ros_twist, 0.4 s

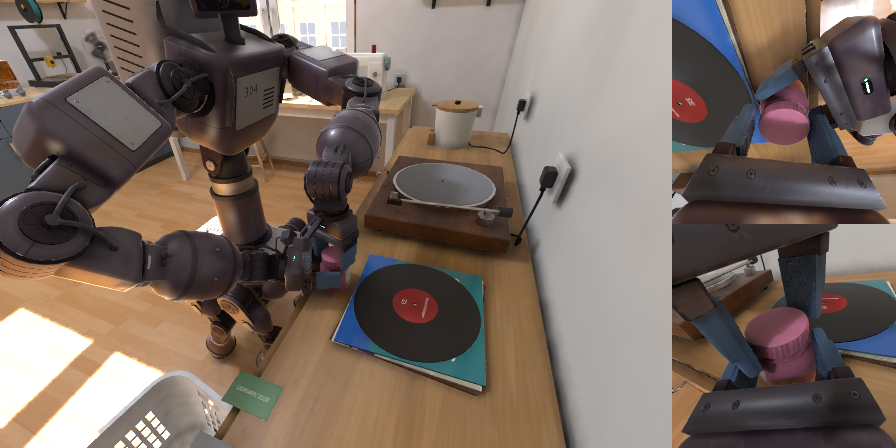R 518 -281 48, 90 42 -8, 42 -91 -1, 64. L 520 -281 88, 1 0 -100, -94 34 -1, 65. Camera 723 -738 507, -33 76 -57, 93 37 -4

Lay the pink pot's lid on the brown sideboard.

right_twist: {linear: {x: 0.000, y: 0.000, z: 0.000}, angular: {x: 0.00, y: 0.00, z: 0.00}}
right_gripper: {position: 0.054}
left_twist: {linear: {x: 0.000, y: 0.000, z: 0.000}, angular: {x: 0.00, y: 0.00, z: 0.00}}
left_gripper: {position: 0.044}
